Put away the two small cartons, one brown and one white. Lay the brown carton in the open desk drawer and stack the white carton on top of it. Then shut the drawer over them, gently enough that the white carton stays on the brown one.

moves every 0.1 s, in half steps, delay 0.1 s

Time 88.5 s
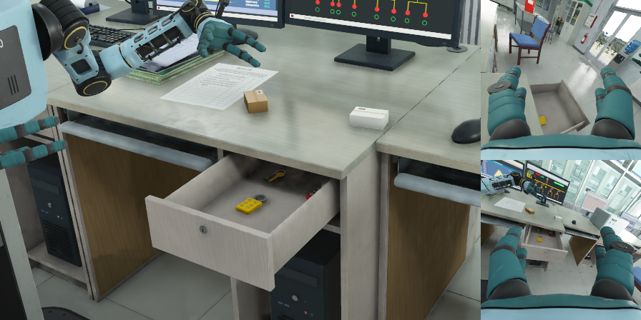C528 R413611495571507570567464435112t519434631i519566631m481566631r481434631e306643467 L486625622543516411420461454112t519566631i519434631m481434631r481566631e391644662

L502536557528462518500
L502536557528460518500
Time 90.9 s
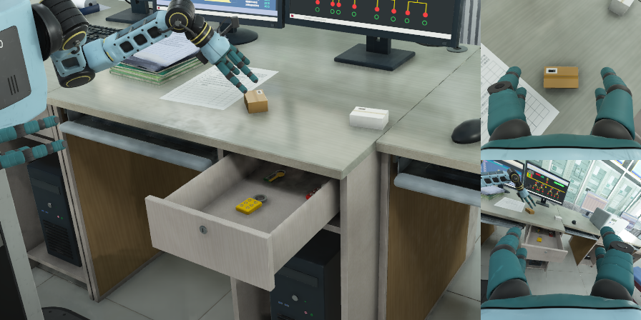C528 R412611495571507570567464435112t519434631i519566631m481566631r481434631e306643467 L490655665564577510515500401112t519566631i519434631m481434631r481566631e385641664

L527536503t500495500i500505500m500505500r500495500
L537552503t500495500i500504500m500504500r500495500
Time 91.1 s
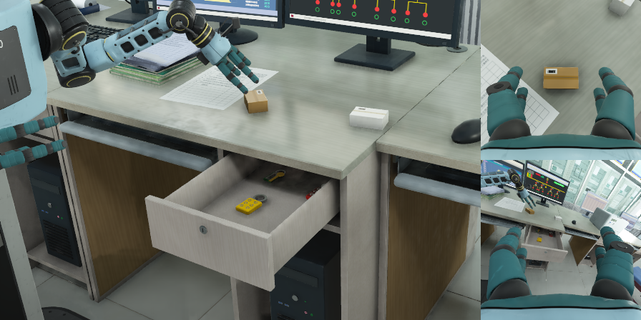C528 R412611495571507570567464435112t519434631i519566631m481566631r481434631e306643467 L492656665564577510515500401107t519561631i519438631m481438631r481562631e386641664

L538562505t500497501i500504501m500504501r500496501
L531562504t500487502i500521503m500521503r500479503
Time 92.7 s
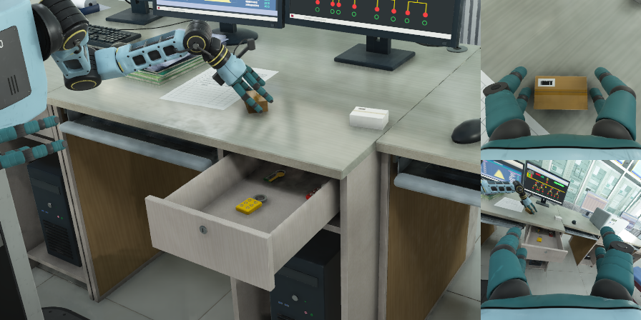C528 R413611495571507570567464435112t519434631i519566631m481566631r481434631e306643467 L499670666564577510514500401098t519557631i519443631m481443631r481557631e389643663

L498498501
hold
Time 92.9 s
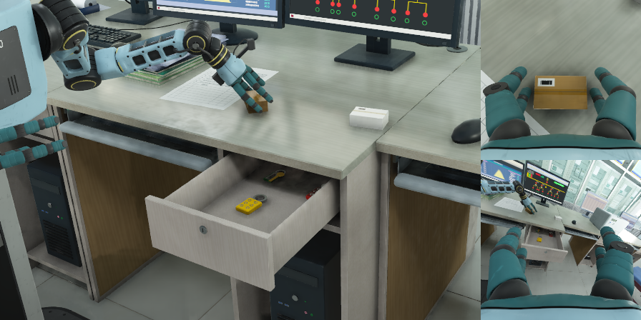C528 R412611495571507570567464435112t519434631i519566631m481566631r481434631e306643467 L499670666564577510514500401098t519557631i519443631m481443631r481557631e389643663

hold
Lm500511501r500488501
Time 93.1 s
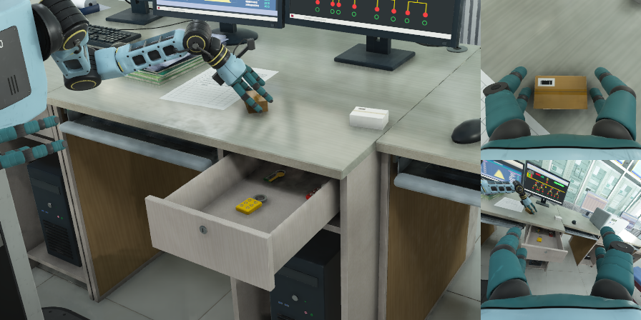C528 R413611495571507570567464435112t519434631i519566631m481566631r481434631e306643467 L499669666564577510514500401098t519557631i519443631m481443631r481557631e389643663

Lm500519502r500481502
Lm500519502r500481502
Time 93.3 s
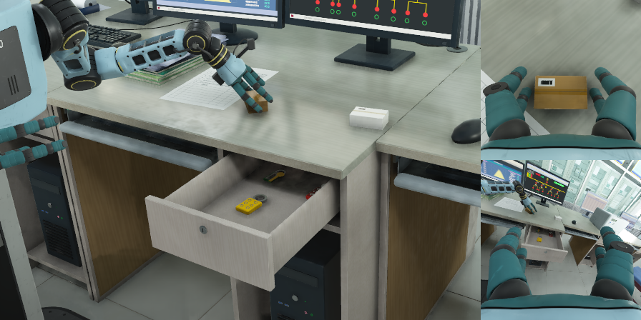C528 R413611495571507570567464435112t519434631i519566631m481566631r481434631e306643467 L499669666564577510514500401098t519557631i519443631m481447632r481552632e389643663

Lm500517501r500483501
Lm500518500r500482500
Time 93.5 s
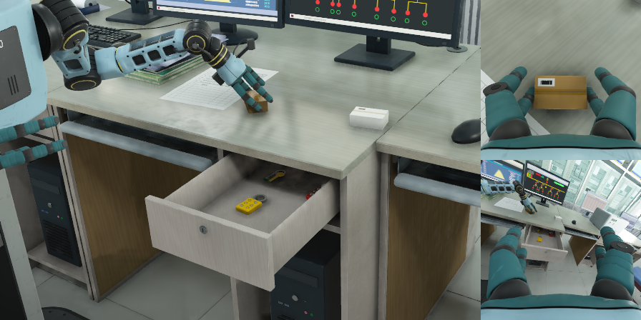C528 R412611495571507570567464435112t519434631i519566631m481566631r481434631e306643467 L499669666564577510514500401098t519557631i519443631m481454633r481546633e389643663

Lm500518500
hold
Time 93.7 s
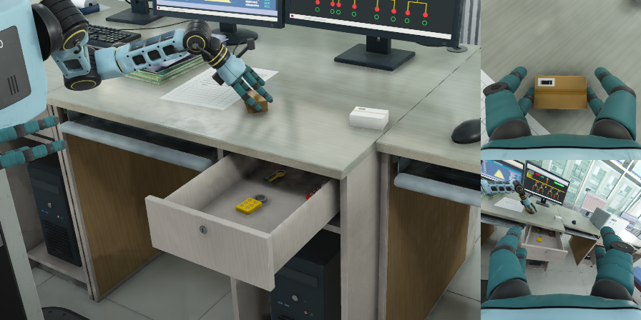C528 R412611495571507570567464435112t519434631i519566631m481566631r481434631e306643467 L499669666564577510514500401098t519557631i519443631m481454633r481545633e389643663

hold
hold
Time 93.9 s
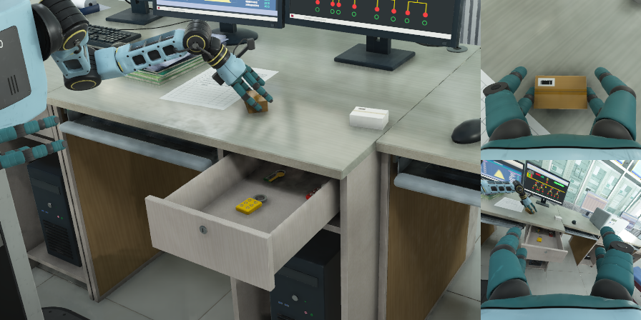C528 R412611495571507570567464435112t519434631i519566631m481566631r481434631e306643467 L499669666564577510514500401098t519557631i519443631m481454633r481545633e389643663

L498488501
L499474496
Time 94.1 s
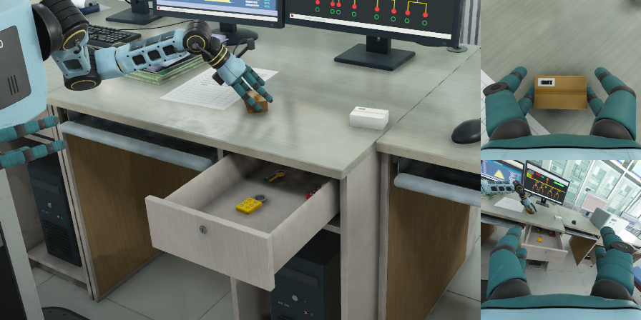C528 R412611495571507570567464435112t519434631i519566631m481566631r481434631e306643467 L499669666564577510514500401098t519557631i519443631m481454633r481545633e389643663

L500452477
L499436449
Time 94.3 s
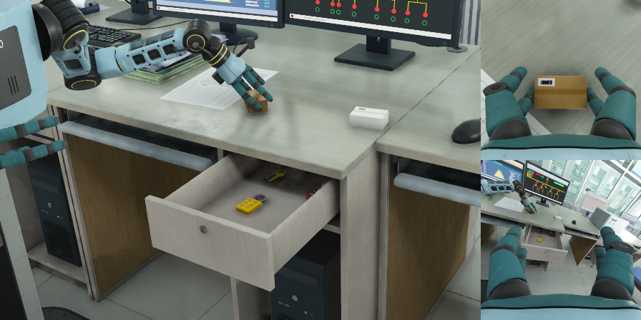C528 R413611495571507570567464435112t519434631i519566631m481566631r481434631e306643467 L499668666563577510514500401098t519557631i519443631m481454633r481545633e390642663

L498436413500496500500
L501446385500494500500
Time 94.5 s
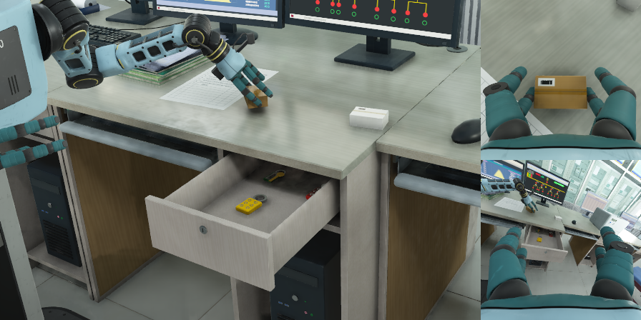C528 R413611495571507570567464435112t519434631i519566631m481566631r481434631e306643467 L499662662564577510515500401098t519557631i519443631m481454633r481545633e392642664

L499464364500492500500
L500476355500490500500e570506494
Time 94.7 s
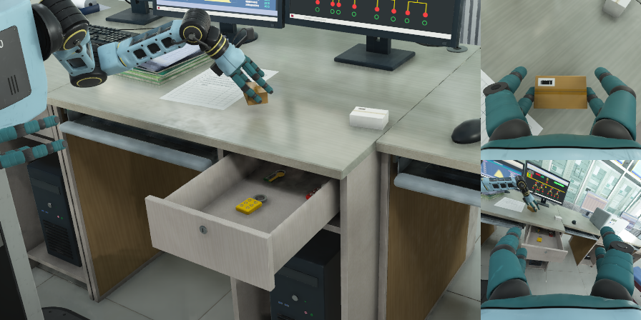C528 R413611495571507570567464435112t519434631i519566631m481566631r481434631e306643467 L499658652563577511517501401098t519557631i519443631m481454633r481545633e396642664

L501486351498490501500
L501492351497490499500
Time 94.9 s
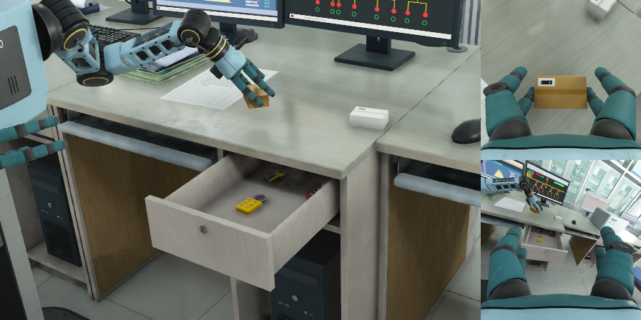C528 R413611495572507570567464435112t519434631i519566631m481566631r481434631e306643467 L500657640563577513519501402098t519557631i519443631m481454633r481545633e402642664

L500494349497490499500e616462502
L500496353497490499500e636424510
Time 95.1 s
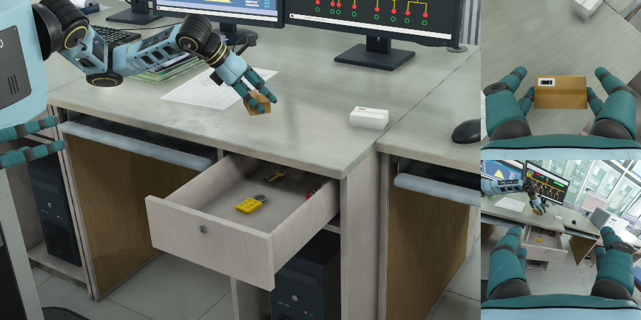C528 R413611495572507570567464435112t519434631i519566631m481566631r481434631e306643467 L500657628563577515523500403098t519557631i519443631m481454633r481545633e411641663

L498496367498492501500e642394510
L498498384498494501500e639376496
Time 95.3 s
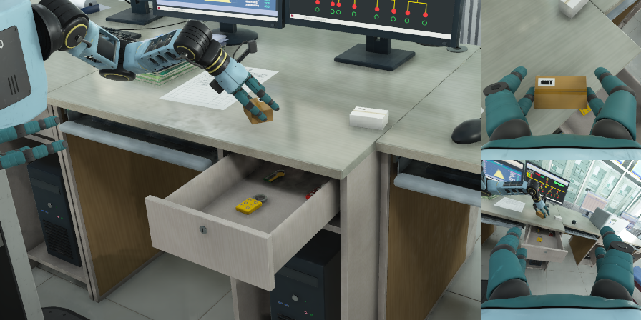C528 R413611495572507570567464435112t519434631i519566631m481566631r481434631e306643467 L500656616563576516526500403098t519557631i519443631m481454633r481545633e423633664

L497500399499494503500e628376479
L498504413501492502500
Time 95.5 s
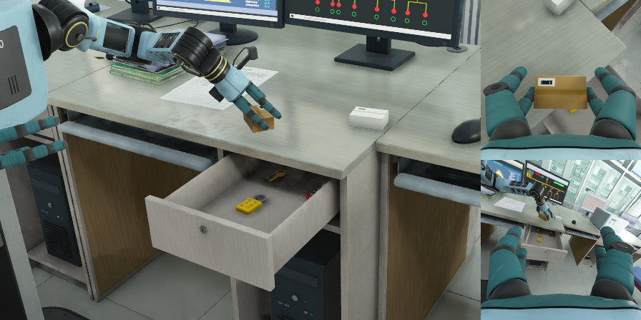C528 R413611495572507569567464435112t519434631i519566631m481566631r481434631e306643467 L500656606562576518527500404098t519557631i519443631m481454633r481545633e434623663

L500504417501492502500
L502508412498492501500e554556414
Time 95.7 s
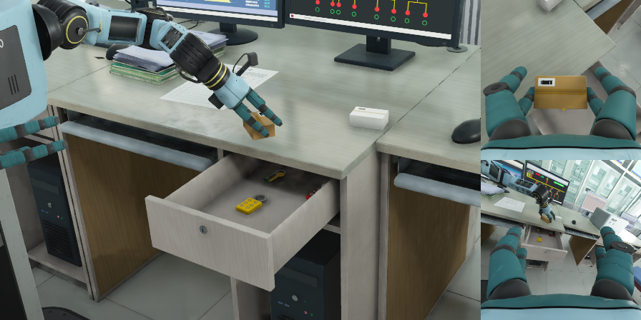C528 R413611495572507569567464435112t519434631i519566631m481566631r481434631e306643467 L500657600562576520530501405098t519557631i519443631m481454633r481545633e441621659

L500518394498494501500e553566395
L500532377498494501500e556554384
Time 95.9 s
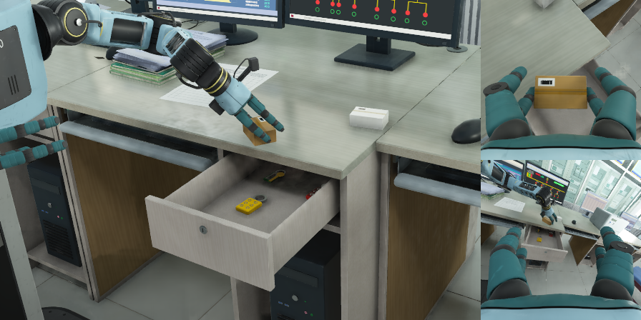C528 R413611495571507570567464435112t519434631i519566631m481566631r481434631e306643467 L501658593561577521533501405098t519557631i519443631m481454633r481545633e445627651

L499558381500494500500e549538389
L499586398499492498500e538522405
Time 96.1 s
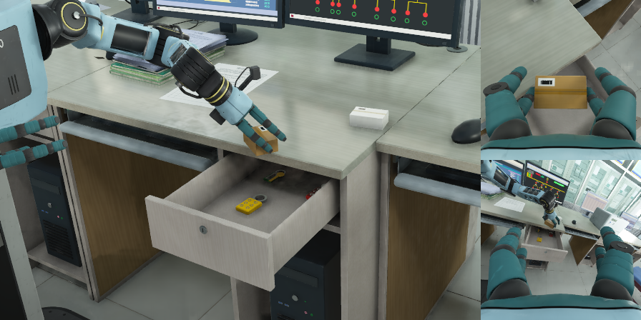C528 R413611495572507570567464435112t519434631i519566631m481566631r481434631e306643467 L501661583560577523535501406098t519557631i519443631m481454633r481545633e449631641

L497612433499492498500e525508435
L496630465497492499500e517502458
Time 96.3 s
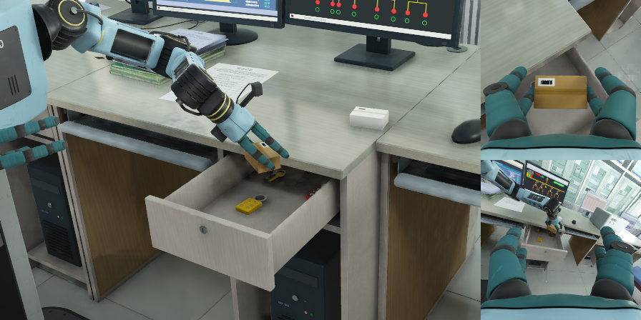C528 R413611495572507569567464435112t519434631i519566631m481566631r481434631e306643467 L501668575559576525537501407098t519557631i519443631m481454633r481545633e452632634

L498632488497492499500e511500472
L497626499496494501500e509500478
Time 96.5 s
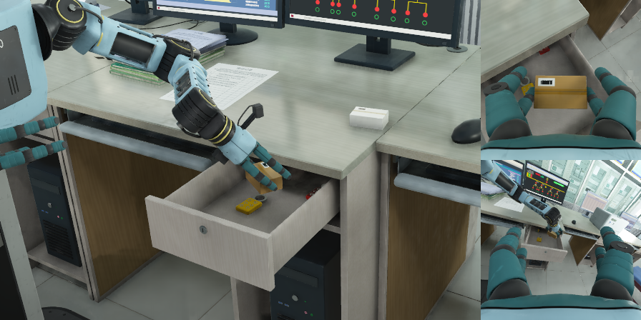C528 R413611495572507570567464435112t519434631i519566631m481566631r481434631e306643467 L501679572559576526539501408098t519557631i519443631m481454633r481545633e453632632

R498498501 L497600503496496501500e506502481
L497572503e505500485
